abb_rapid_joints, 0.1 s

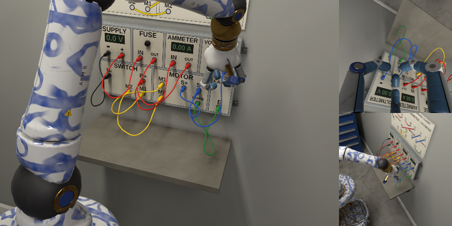R joints 21 12 -13 95 25 53 -131, 537 -209 1119, 46 5 -89, 3 100 7, 23, tips 0 -20 133, 17 9 133, -16 9 133. Torso joints 519. Base. Camera -290 -312 1456, 85 25 -47, 30 -95 5
MoveAbsJ [20.6,12.1,-12.8,95.2,24.8,53.5,-131.4], vmax, fine, tool0;
g_MoveTo 22.6;
Set_thumb [0.0,-19.6,133.0];
Set_index [17.1,9.4,132.9];
Set_middle [-16.3,9.4,132.7];
Set_torso [518.9];
Set_base [0.0,0.0,0.0];

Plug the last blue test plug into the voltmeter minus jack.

MoveAbsJ [21.3,9.6,-14.5,96.6,19.4,59.3,-130.3], vmax, fine, tool0;
g_MoveTo 22.8;
Set_thumb [0.0,-19.9,133.0];
Set_index [17.6,9.9,132.1];
Set_middle [-16.4,9.3,132.7];
Set_base [0.1,0.0,0.0];
